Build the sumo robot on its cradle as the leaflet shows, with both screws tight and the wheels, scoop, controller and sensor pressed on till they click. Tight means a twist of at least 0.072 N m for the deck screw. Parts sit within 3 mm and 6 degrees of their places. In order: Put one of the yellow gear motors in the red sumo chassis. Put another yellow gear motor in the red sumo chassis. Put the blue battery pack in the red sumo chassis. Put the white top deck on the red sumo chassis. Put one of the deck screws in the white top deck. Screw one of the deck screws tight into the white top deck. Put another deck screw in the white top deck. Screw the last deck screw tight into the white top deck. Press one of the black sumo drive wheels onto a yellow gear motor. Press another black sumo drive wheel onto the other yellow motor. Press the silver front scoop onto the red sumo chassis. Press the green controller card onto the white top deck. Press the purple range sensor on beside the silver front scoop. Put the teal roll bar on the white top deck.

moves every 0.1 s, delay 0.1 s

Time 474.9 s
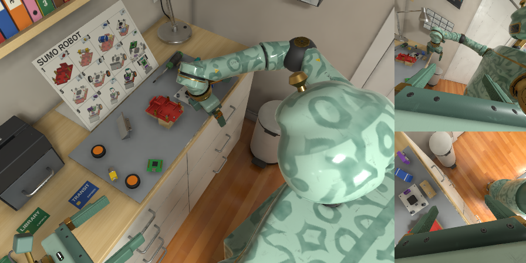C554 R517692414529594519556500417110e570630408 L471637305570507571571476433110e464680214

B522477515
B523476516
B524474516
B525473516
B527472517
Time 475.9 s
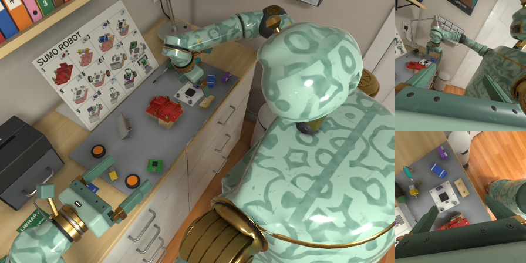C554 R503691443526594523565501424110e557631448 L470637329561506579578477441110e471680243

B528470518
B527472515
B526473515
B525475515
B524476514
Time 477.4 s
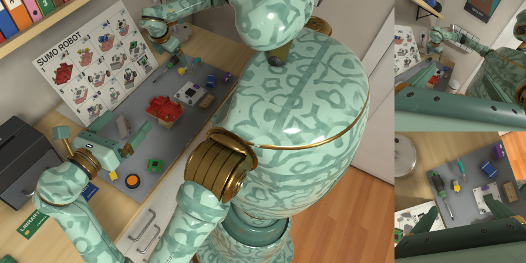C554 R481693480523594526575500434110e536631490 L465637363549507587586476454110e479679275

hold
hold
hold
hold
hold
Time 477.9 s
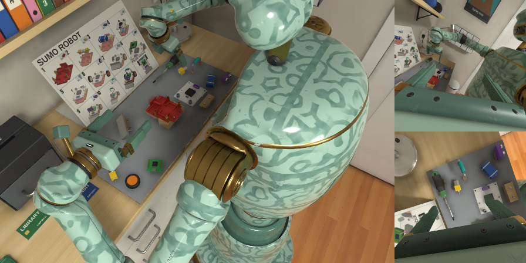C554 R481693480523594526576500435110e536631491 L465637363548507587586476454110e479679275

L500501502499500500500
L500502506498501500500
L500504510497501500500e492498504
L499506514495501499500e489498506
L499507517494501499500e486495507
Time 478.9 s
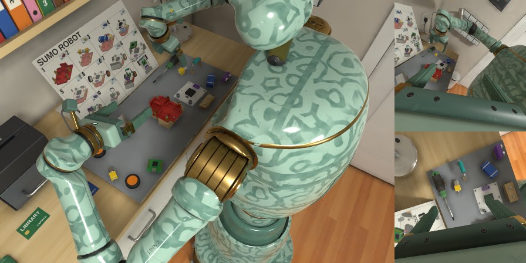C554 R481693480523594526576500435110e536631491 L463646379550525583584466459110e467673280

L495523523486496503500e480480507
L492526521485495504500e480476504
L490529517484494505500e481475504
L487531513484492506500e484475503
L483531509484491507500e486474502
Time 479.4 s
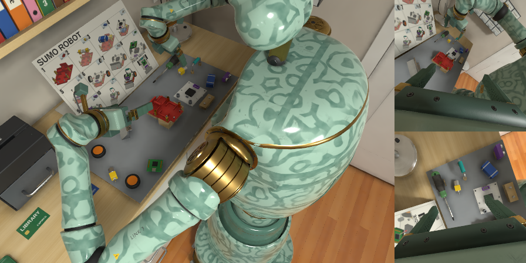C554 R481693480523594526576500435110e536631491 L459660390542550576589462475110e456663285

L479532504485490508500e488473501
L475532499485489509500e490472498
L472531493486488509500e493474497
L470528488487488509500e496476495
L470526485488487509500e497477495
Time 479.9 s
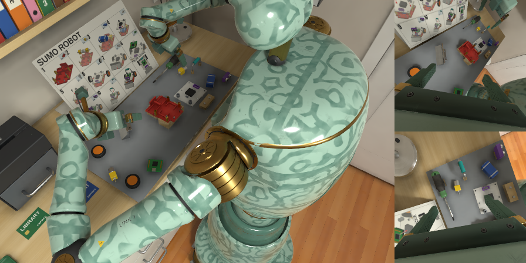C554 R481693480523594526576500435110e536631491 L446677391519574565596473503110e450649285

L470523482490487508500e499478493
L470520479491488508500e501481493
L471518478492489508500e502484494
L475515478493490506500e503486493
L478512479495491505500e503487494
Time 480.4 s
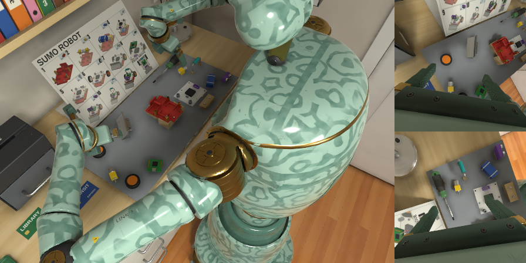C554 R481693480523594526576500435110e536631491 L430689380494585553595489528110e450639281

L481510481496492505500e504490492
L484508483496493505500e503494495
L487506485497494504500e503495496
L490504489498496503500e502496497
L494503492e502497497
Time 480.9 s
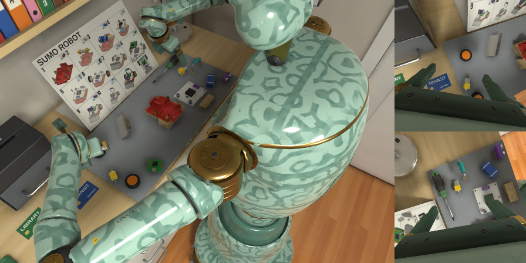C554 R481693480523594526576500435110e536631491 L421694371481587545591499541110e452634278

L497501496499499501500
hold
hold
L501500500
hold
R503503503501500499460 L504502499500499500460
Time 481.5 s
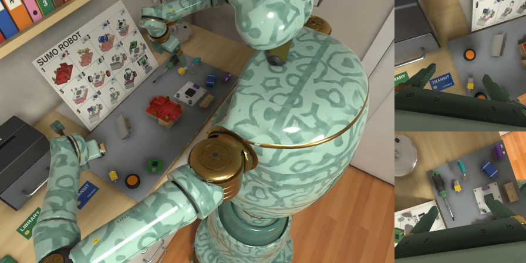C554 R481693480523594526576500435110e536631491 L419695369479587544591500542110e452633277

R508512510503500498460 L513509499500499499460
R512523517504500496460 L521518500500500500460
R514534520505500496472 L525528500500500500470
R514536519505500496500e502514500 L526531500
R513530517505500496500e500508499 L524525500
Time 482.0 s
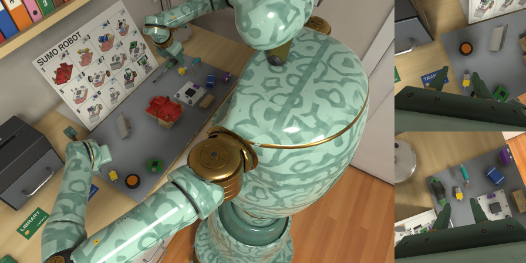C554 R485702487527591531576500434042e537636491 L427703369479588544590500543042e453635277

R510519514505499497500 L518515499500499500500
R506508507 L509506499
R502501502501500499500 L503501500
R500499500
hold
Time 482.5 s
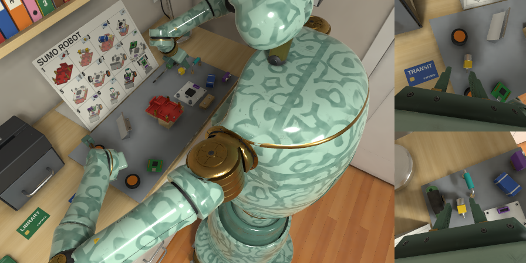C554 R490712493532587537576500435042e537638491 L435710369479588544590500544042e452638277

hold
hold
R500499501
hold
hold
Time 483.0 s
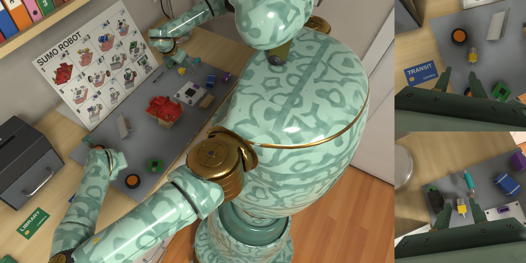C554 R489712493532587537576500435042e537638491 L435710369479588543590500544042e452638277

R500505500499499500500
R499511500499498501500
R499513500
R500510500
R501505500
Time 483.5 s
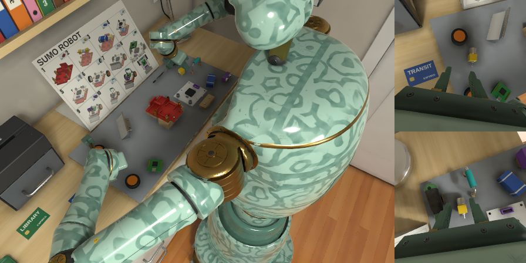C554 R489715493531588537577500436042e537641491 L435710369479588543590500544042e452638277

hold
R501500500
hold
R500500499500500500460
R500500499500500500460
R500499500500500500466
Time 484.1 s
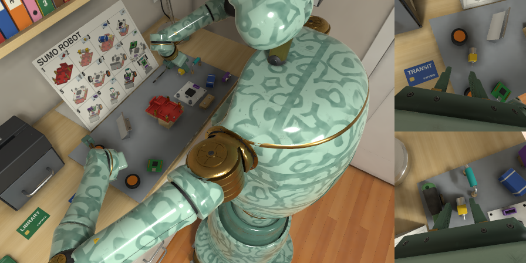C554 R489717493531588537577500436034e537642490 L435710369479588543590500544042e452638277

hold
L500500501
R501495500 L500500509500499500500
R501491500500499500500 L500499518500498500500
R499492499500492500500 L500499527500497500500
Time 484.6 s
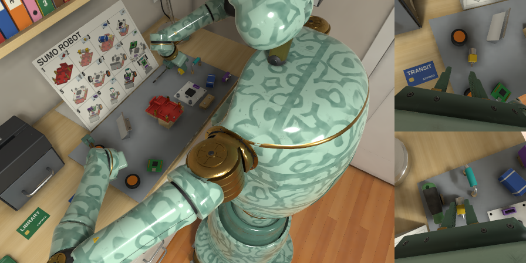C554 R489716493531588537577500436020e537641490 L434710371479588543590500544042e451639279

R497495498500485500500 L500500531500497501500
R497496497500482500500 L501500528500497501500
R497497496500482500500e503491503 L501499520500497500500
R497496495500482500500e502487503 L500499511
R497496495500481500500e503489503 L500499503
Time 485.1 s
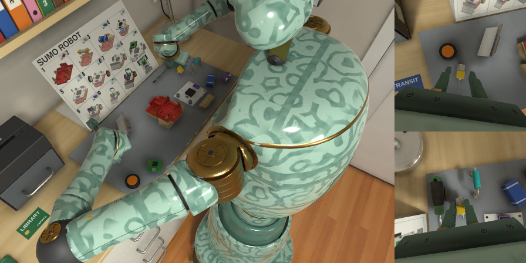C554 R488713492520588543591500458020e539637492 L434710385476588542587500549042e444642292

R496496494500481500500
R496496494500482500500
R496496493500482500500
R495496493499482501500
R495496492499482501500
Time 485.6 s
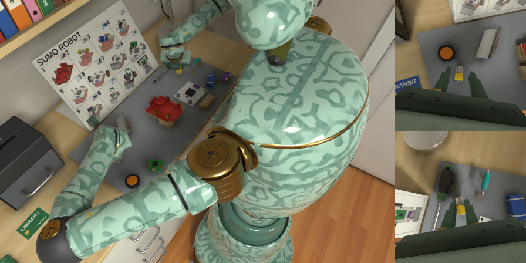C554 R485712489504588548600500492020e541633494 L434710386476588542587500549042e444643293

R495495492500481500500
R495495491500481500500
R495496491500482500500
R496496490500482501500
R495495490500482501500
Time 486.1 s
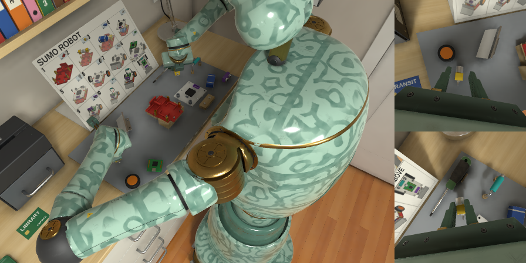C554 R482709484487588546596500527020e544631495 L434710386476588542587500549042e444643293

R495495489500481500500
R495496489500481500500
R495496489499482500500
R495495488499482500500
R495495488500482501500e506494503
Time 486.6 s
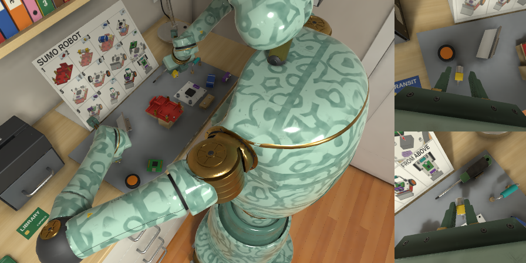C554 R479707478472588539581500559020e547629497 L434710386476588542587500549042e444643293

R495495488500482501500
R495495487500481500500
R496496487499481500500
R496496488499482500500
R495496488500482500500
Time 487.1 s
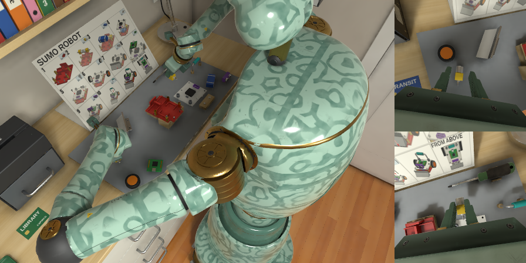C554 R477705471460588526555500583020e550627498 L434710386476588542587500549042e444643293

R495496487500481500500
R496496486499481501500
R496496487499482501500
R496497487500482500500
R496497487500482500500
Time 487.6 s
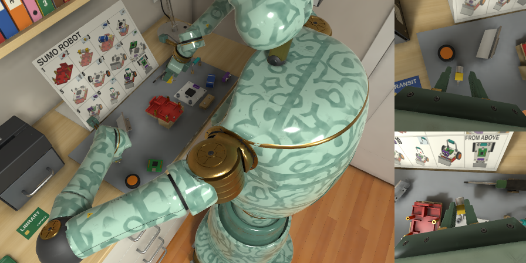C554 R474703464453588511523500597020e552627499 L434710386476588542587500549042e444643293

R497497487499481500500
R497497487499481500500
R497497487500482501500
R497497487500482501500
R497498488500482500500
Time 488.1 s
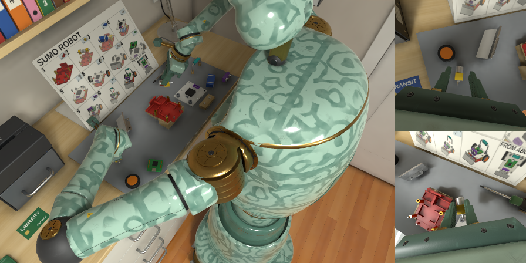C554 R472702457452588494488500599020e552626499 L434710386476588542587500549042e444643293

R498498488500482500500
R498498488499481500500
R498499488499481500500e492495496
R499499489500481500500
R499499489500482500500
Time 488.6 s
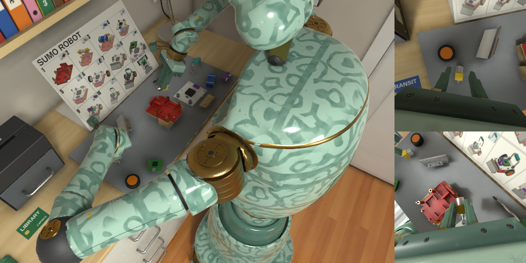C554 R470701450458588478454501589020e549624498 L434710386476588542587500549042e444643293

R499499489500482500500
R499500490500481501500
R499500490499481501500
R500501491499481500500
R500500492500482500500
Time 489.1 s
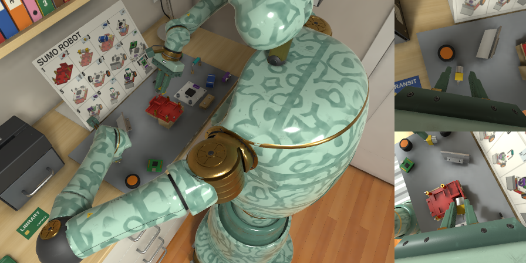C554 R469701445468588464426500568020e546625496 L434710386476588542587500549042e444643293

R500500495500489500500
hold
hold
hold
R502504499501499500500 L500506500500495500500
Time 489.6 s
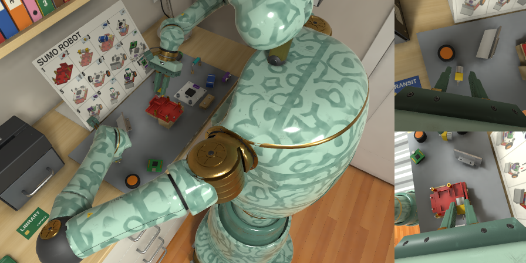C554 R469702443474588459416501554020e543627495 L434710386476588542587500549042e444643293

R502508498 L500512501500490500500
R501509498 L501513501e498506507
R501507499 L501510500500498501500e499503504
R501507499 L500505500
R500507499
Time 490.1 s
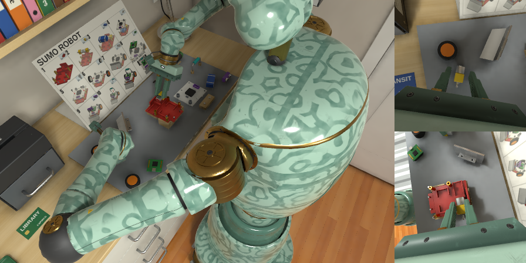C554 R470706442475588460415500553020e543629495 L434716386472587540582500557042e443645296

R500507500 L501500500
R500506500
hold
hold
hold
R500501500500500500540 L500500500500500500460
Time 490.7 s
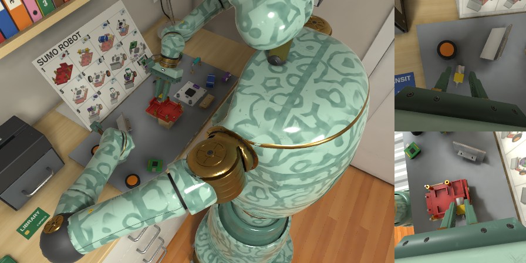C554 R470708442474588460416500554020e542630495 L435716386472587540582500557042e443646296

R500500500500500500540 L500499499500500500460
R499500501500500500540 L500499500500500500460
R499499499500500500520 L499499500
R500491500 L500495500
R502485501500501500500 L501490501500501500500
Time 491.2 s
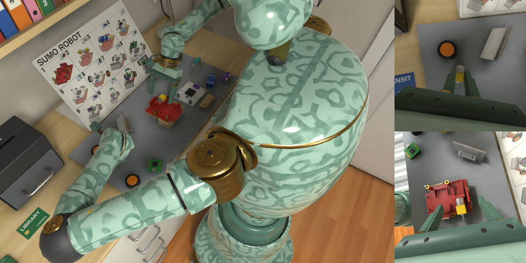C554 R469708442474588460416500554080e542630494 L434716386472588540582500557020e443645296

R506485504501507499500 L504484506500507500500
R510489508502513498500 L508480511500513500500
R515493511502516498500 L510480516501517500500
R518496514502517498500 L512483519501518499500
R521499516503517498500 L514485521500517499500
